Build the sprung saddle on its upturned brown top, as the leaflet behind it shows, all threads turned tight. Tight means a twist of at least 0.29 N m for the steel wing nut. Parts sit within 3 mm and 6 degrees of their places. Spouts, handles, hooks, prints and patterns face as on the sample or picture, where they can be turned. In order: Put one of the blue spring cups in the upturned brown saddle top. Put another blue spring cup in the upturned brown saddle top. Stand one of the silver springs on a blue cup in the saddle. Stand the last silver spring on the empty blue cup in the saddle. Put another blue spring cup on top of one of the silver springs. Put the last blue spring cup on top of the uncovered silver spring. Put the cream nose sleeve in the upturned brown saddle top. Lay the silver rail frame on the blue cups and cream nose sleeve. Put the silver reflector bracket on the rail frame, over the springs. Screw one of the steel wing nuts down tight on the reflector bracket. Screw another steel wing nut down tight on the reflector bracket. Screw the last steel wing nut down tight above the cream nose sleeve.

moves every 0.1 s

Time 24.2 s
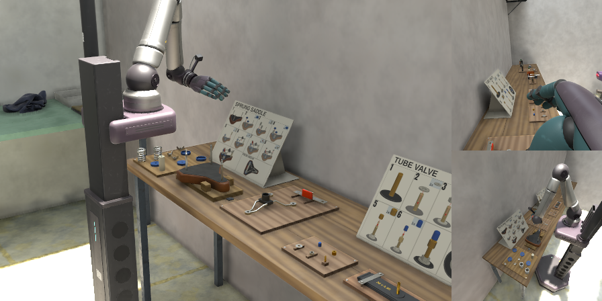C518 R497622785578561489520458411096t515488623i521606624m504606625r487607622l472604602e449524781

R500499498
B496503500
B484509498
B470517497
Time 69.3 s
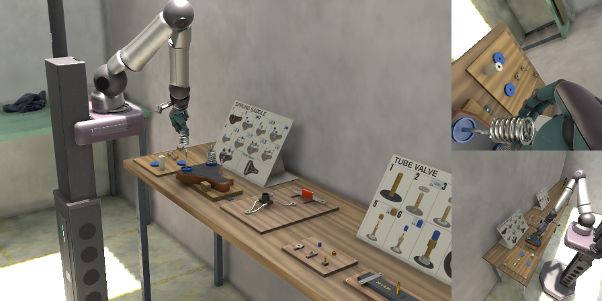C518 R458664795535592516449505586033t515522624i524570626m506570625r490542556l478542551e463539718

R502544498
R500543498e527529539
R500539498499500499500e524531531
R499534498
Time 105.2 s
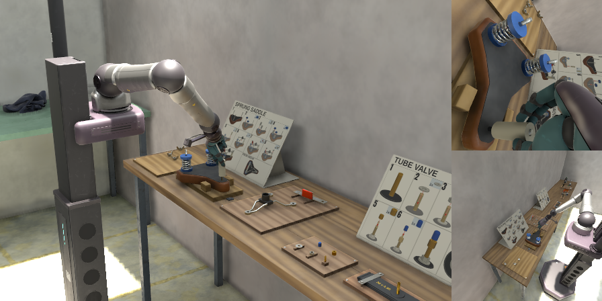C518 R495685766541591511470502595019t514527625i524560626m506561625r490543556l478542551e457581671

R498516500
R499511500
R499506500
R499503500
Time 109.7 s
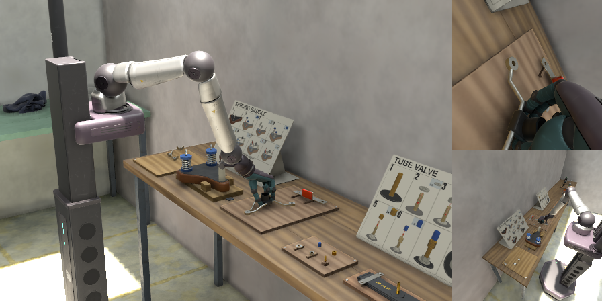C518 R536710730524594474575500567025t515526624i524564625m506566625r490540563l479539557e478579702

R499493500t501511498r500500497
R499482500r500500497l501501498
R495467504500496500500r500500497l500500498
R488455511500489500500t501513497i499494499m499494498r500500497l500500498
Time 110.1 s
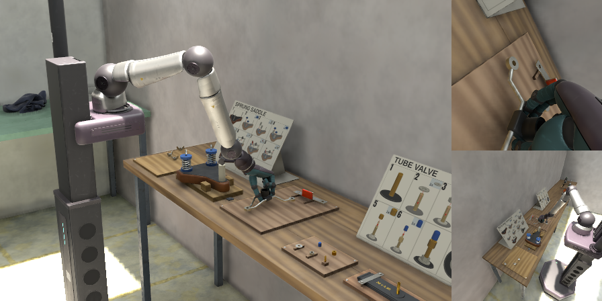C518 R535704731524594474573500568025t515525624i524565625m507566625r491540560l479540555e477575702

R476449523500480500500t501514496i499493498m499493497l500500498
R465449534500472500500t501516496i499492498r500501498l500501498
R456452542500467500500l500501498
R452456547500465500500
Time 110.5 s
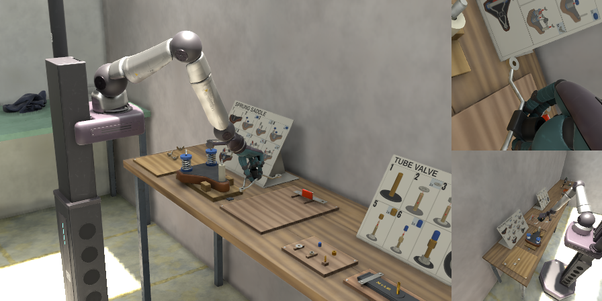C518 R524688742531594483548500587025t515526624i523565625m506566625r491541557l479540552e469562695

R451458549500464499500m500493498r499501499l500501499
R450460550501463500500
R450462550501463500500
R449464550501463500500r500501499l500501499e480522465
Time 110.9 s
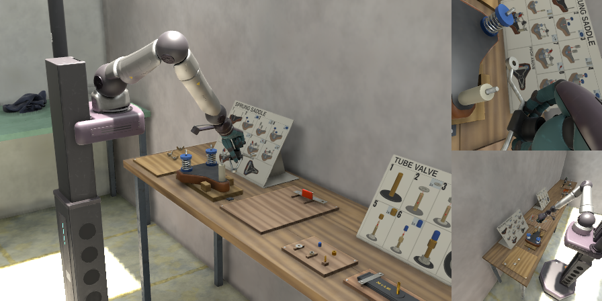C518 R508675759535594497508500600025t515526624i524565625m506566625r490541557l478541551e459561683

R449467551501464499500e489523476
R448471553501463500500
R449480552501465500500
R453492548500467500500
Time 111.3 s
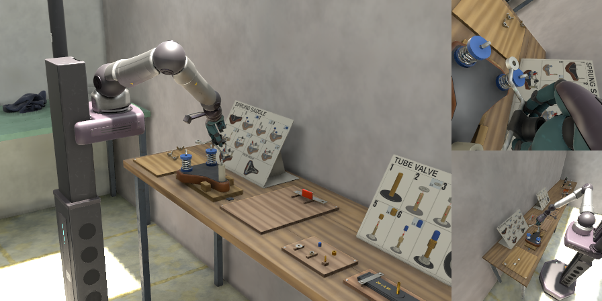C518 R491666777534593512467500594025t515526624i524565625m506566625r490542556l478542551e458568677

R463506537500474500500
R477517523500482501500
R489519510501491501500
R496513502
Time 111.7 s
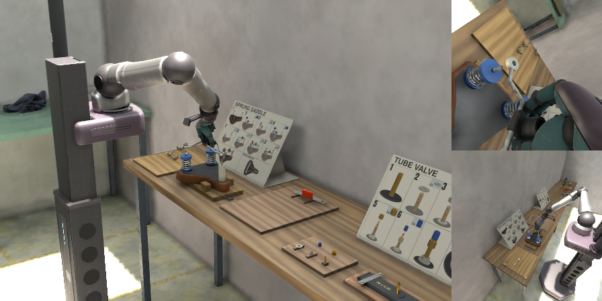C518 R483671785530593518448500586025t515526624i524565625m506566625r490542556l478542551e464577680

hold
R499500500
hold
hold
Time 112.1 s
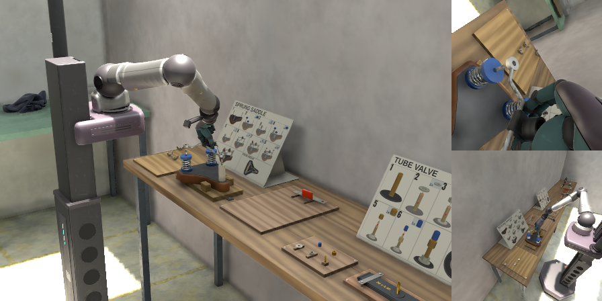C518 R483672785530593519448500586025t515526624i524565625m506566625r490542556l478542551e465578680

R499500500499499500500
R499502500497498500500
R499503500
R499504500
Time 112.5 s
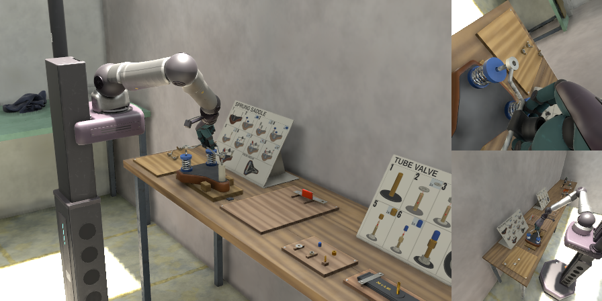C518 R483673785530594517447502585025t515526624i524565625m506566625r490542556l478542551e466578682

R499505499
R499506499
R499506500
R499506500
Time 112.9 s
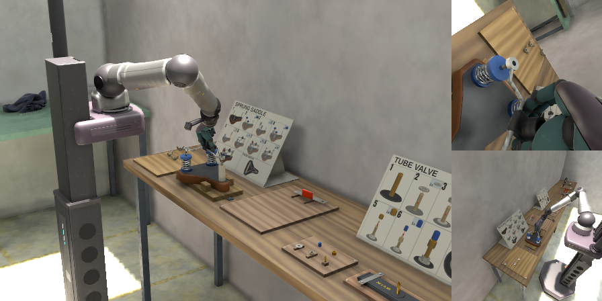C518 R483676785530594517447502585025t515526624i524565625m506566625r490542556l478542551e467579682

R498506500
R498506500
R498506500
R499506500
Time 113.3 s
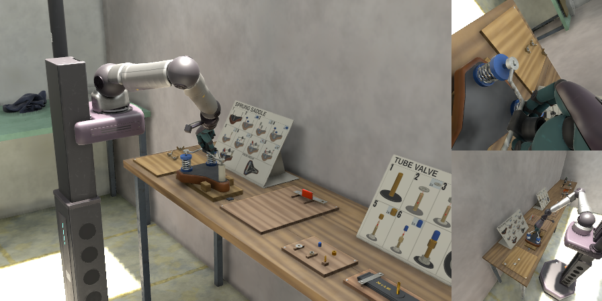C518 R483678785530594517447502585025t515526624i524565625m506566625r490542556l478542551e467580683

R499506500
R499506500
R498506500
R498506500
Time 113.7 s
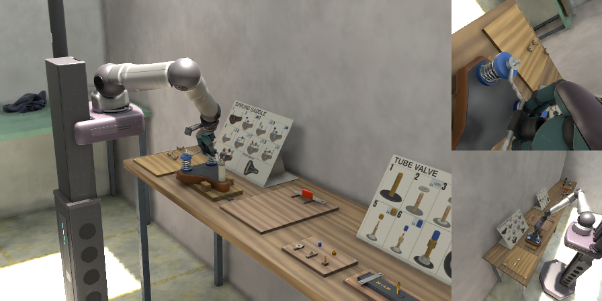C518 R483681785530594517447502585025t515526624i524565625m506566625r490542556l478542551e468582683

R499504500
R499502500
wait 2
Rt500508498i500496499m500496499
Rt501500500i500500501m500499500
R499499500t500498500i500502500m500502500
R499497500t500496500i500504500m500504500
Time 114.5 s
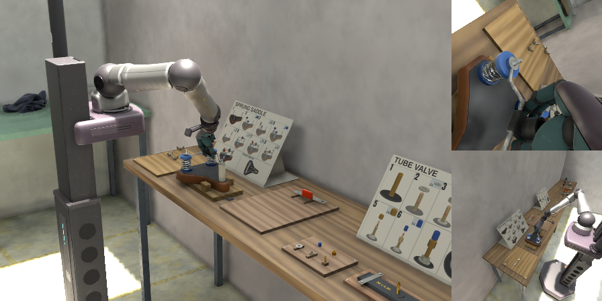C518 R483681785530594517447502585027t515524625i524566626m507567625r490542556l478542551e468583683

R499487500t500491500i500512499m500511500r500499502l500499501
R500474499i500514499m500511500r500498506l501497503
R507461496499505500500t500495500i500508500m500509500r500499505l500499504
R517456492499510501500t500499500i500502500m499504500l500499503
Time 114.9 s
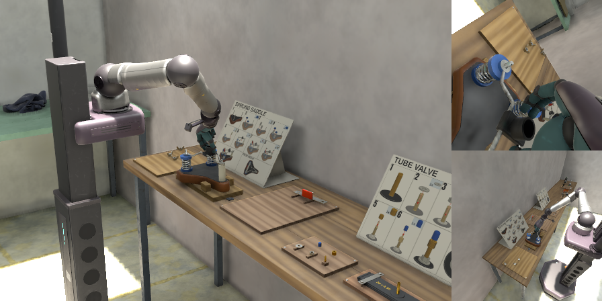C518 R484675785530594516448502585048t515516625i524579625m507579625r490540561l478540553e466578682

R533464486499517502500m499500500r500500502l500499505
R547478480500521502500i500499500m500498500r500500502
R557492475500523502500r500500502l501500504e493496494
R561500473500524502500r500500502l501500502e498502497
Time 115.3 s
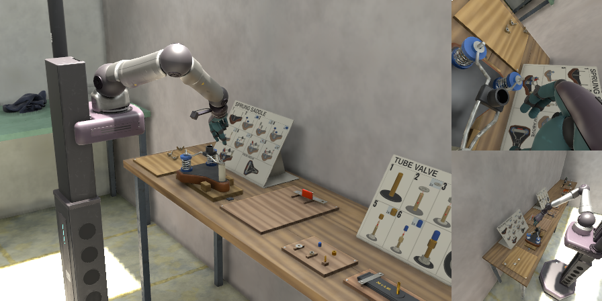C518 R498666779531595509467502595047t515516625i524578625m506578625r490540563l478539558e462571680

R562505473500524502500r500500502
R561507473500525502500r500500502
R561510474500525502500
R560512473500525502500r500500501
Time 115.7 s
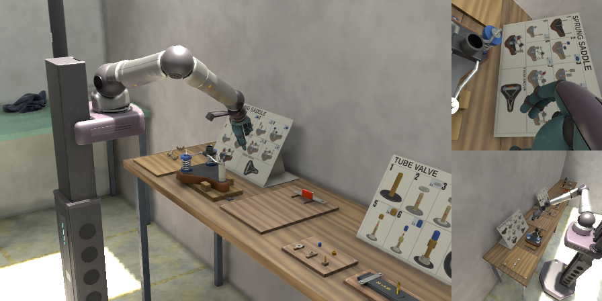C518 R519668769529596500496501600047t515516625i524578625m506578625r490540565l479539560e463572681

R560514474500524502500
R560515474500524502500
R560517474501524502500
R559519474501525501500
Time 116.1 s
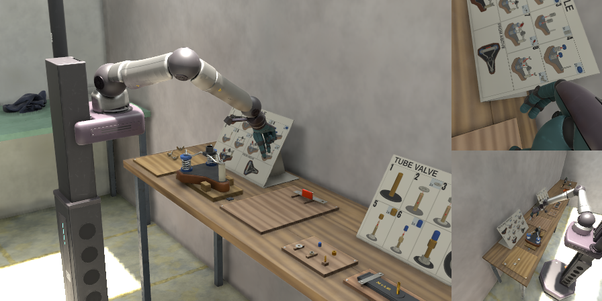C518 R540673760525597493524501597047t515516625i524578625m506578625r490540566l479539560e469575686

R558521474501525501500
R557522475501525501500
R557525476501525501500
R555528476501524501500
